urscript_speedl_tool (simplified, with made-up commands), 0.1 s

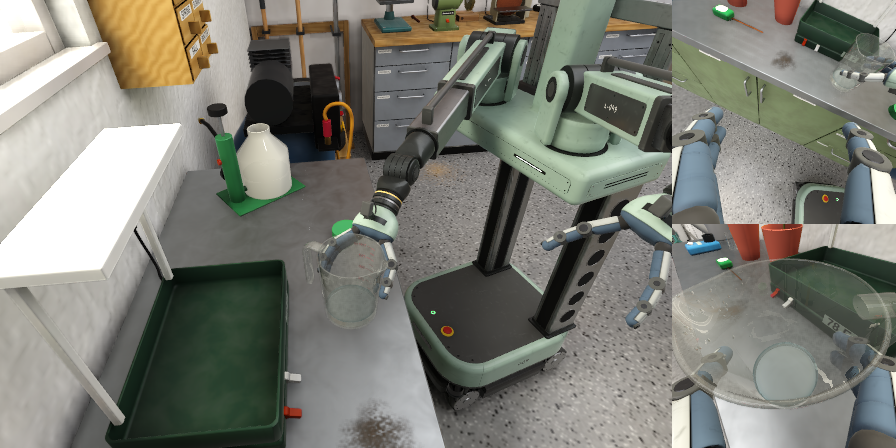R 7 542 526, -44 50 -75, -86 -1 51, 109, tips 0 -67 146, 12 60 146, -12 58 146. L 354 436 410, -70 68 -23, -43 -14 89, 126, tips 0 75 145, 12 -74 147, -12 -74 147. Camera 1537, -3 62 79, 100 4 0

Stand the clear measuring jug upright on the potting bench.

right: speedl(in_tool([-0.021, 0.000, 0.014, 0.00, 0.00, 0.00]), a=5)
right: rq_move(64)
right: set_thumb([0.000, 0.000, 0.000])
right: set_index([0.000, 0.000, 0.000])
right: set_middle([0.000, 0.000, 0.000])
left: speedl(in_tool([0.000, 0.000, 0.000, 0.00, 0.00, 0.00]), a=5)
left: rq_move(0)
left: set_thumb([0.000, 0.000, 0.000])
left: set_index([0.000, 0.000, 0.000])
left: set_middle([0.000, 0.000, 0.000])
